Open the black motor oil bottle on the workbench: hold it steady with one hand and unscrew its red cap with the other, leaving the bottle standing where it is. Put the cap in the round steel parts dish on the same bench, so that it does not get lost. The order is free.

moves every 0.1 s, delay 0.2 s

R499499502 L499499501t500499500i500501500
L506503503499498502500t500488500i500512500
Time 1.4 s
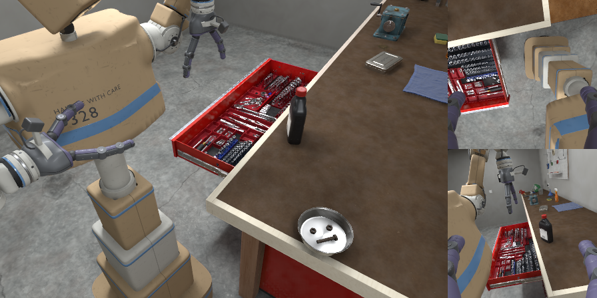C542 R439598375558507581578522442126t500426646i500574647e337587322 L487608460500600500432500426126t500575646i500426647e489542518

L518510505498496504500i500512500e509508506
L531518508497493506500t500489500i500511500e511511508
L541523511497491507500t500493500i500511500e512512507
L547526514498489507500t500494500i500511500e516513503
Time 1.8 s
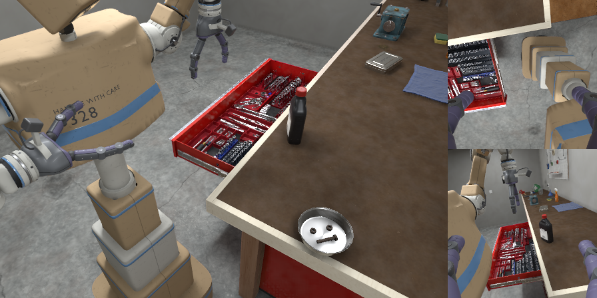C542 R439598375558507581578522442126t500426646i500574647e337587322 L494612462494600498437495423108t500563646i500438647e492545521

L549526516500488505500t500495500i500511500e514510498
L550525519501488503500t500494500i500510500e512507494
L548523521501489502500t500493500i500504500
L548522524502489501500t500492500i500504500
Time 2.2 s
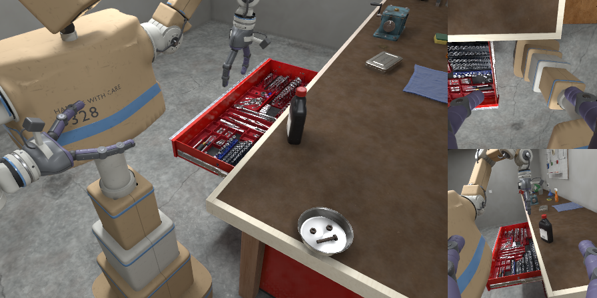C542 R439598376558507581578522442126t500426646i500574647e337587322 L514624467485599495451488414088t500555646i500450647e498549521

L547520526502490499500t500495500i500500499
L547518528502491498500t500498500i500511499
L547517529502492497500t500499500i500502500
L546516530502494497500t500498499
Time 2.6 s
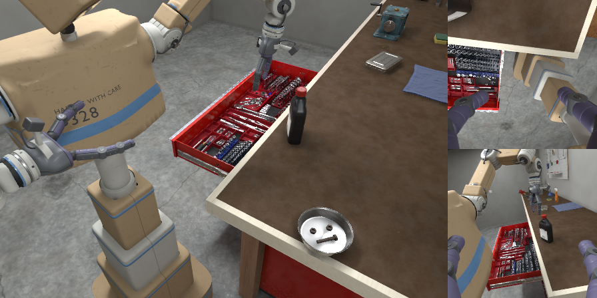C542 R439598376558507581578522442126t500426646i500574647e337587322 L535633477484599495465489407077t500548646i500455646e503553518

L545515531502495496500
L545514533502497494500t500498500
L544512533502499493500
L539510530502501493500
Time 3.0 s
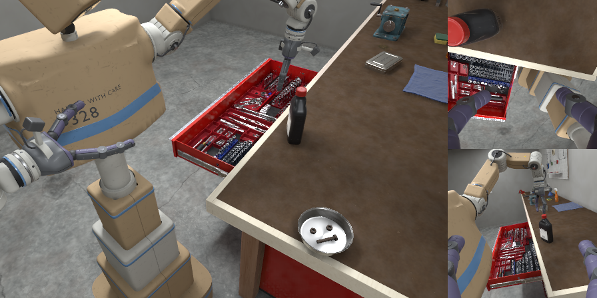C542 R439598376558507581578522442126t500426646i500574647e337587322 L554640490488599496471493404074t500546646i500456647e509558512

L534508527502503493500
L526506522502503493500
L521504518502503494500
L512502511
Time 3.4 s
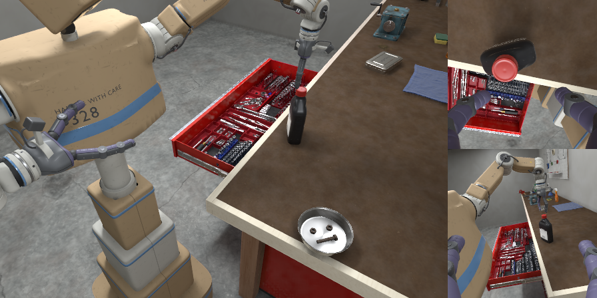C542 R439598376558507581578522442126t500426646i500574647e337587322 L570644501496600499468498405073t500545646i500456647e514563508

L504500504501502498500
hold
L498498500500500499500
L498498500t500499500i500501500
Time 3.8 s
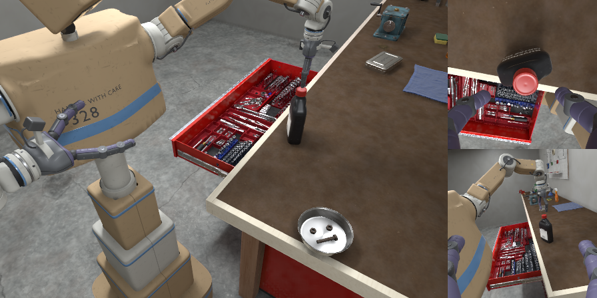C542 R439598376558507581578522442126t500426646i500574647e337587322 L573645504500600500466500406073t500545646i500456647e515564508

L498502499500503500500t500495500i500505500
L497507499500508500500
L496512499500511500500t500496500i500505500
L496514500500513499500t500495500i500505500
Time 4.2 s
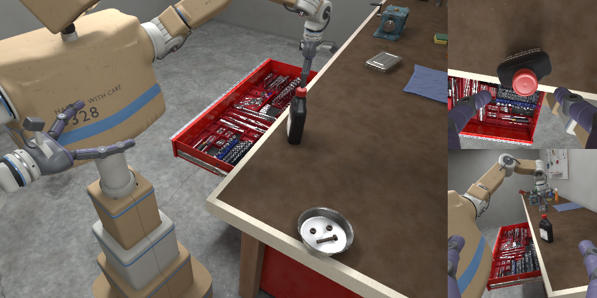C542 R439598376558507581578522442126t500426646i500574647e337587322 L573647504500600500461500408067t500542646i500459647e515565508

L497514500500513499500t500495500i500505500e503508504
L498512500500512499500t500495500i500505500e504509503
L498511500500508500500t500495500i500505500
L498512500499504500500t500495500i500505500
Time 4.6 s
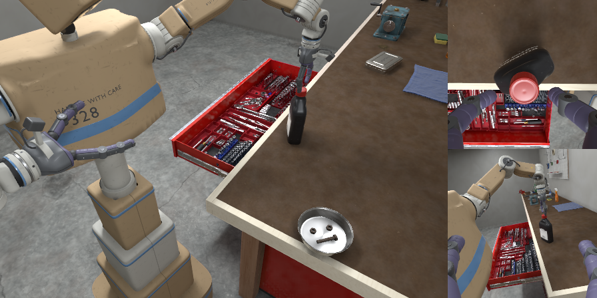C542 R439598376558507581578522442126t500426646i500574647e337587322 L573653504500600500445500416056t500536646i500464647e516567510

L498509500t500495500i500505500
R498499500 L498503500t500495500i500505500
Lt500495500i500505500
Lt500494500i500505500
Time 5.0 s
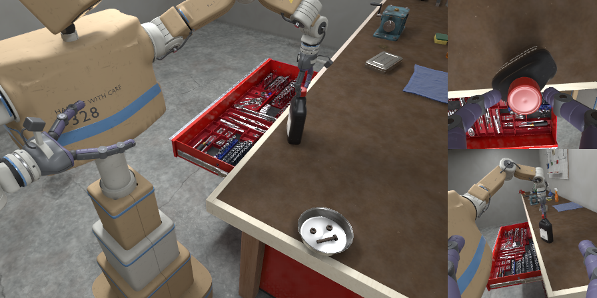C542 R439598376558507581578522442126t500426646i500574647e337587322 L573657504500600499442500418045t500531646i500469647e517569511

Lt500499500i500506500
Li500506500
Li500506500
Lt500497499i500502499
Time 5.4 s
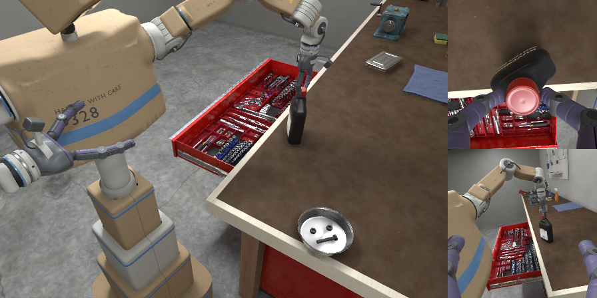C542 R439598376558507581578522442126t500426646i500574647e337587322 L573657503500600499442500418037t500529647i500475647e517569511

Lt500487496i500514495
Lt500479493i500524490
Lt500476491i500530486
L498498501t500477492i500531486
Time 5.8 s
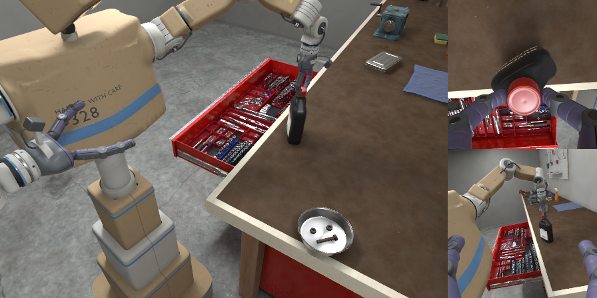C542 R439598376558507581578522442126t500426646i500574647e337587322 L573657504500600499442500418034t500527646i500477646e517569511

hold
L497497502i500531486
L496496502
hold
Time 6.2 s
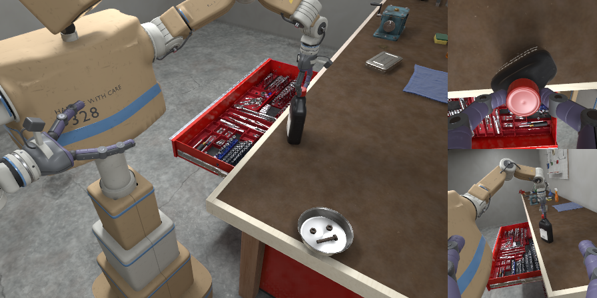C542 R439598376558507581578522442126t500426646i500574647e337587322 L573657504500600499442500418032t500526646i500477646e516569512

L498497500
Lt500476491i500534484
hold
Rt500501500i500499500
